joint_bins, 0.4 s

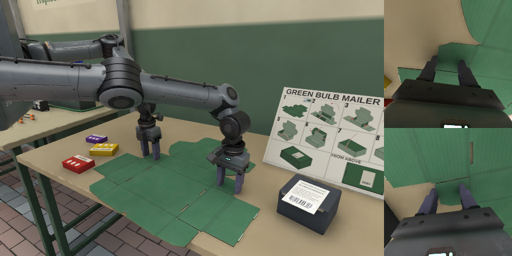R joints 88 4 -134 26 -65 41 87, 667 -235 14, -3 4 -100, -57 82 5, 53. L joints 97 16 -117 97 -62 2 26, 463 59 14, 3 -4 -100, 57 -82 4, 52. Torso joints 353. Base. Camera 373 -795 458, 28 89 -37, 95 -31 -3

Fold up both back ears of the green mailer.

130 129 130 130 126 127 127 137 130 129 129 129 127 129 128 136 128 128 128 128
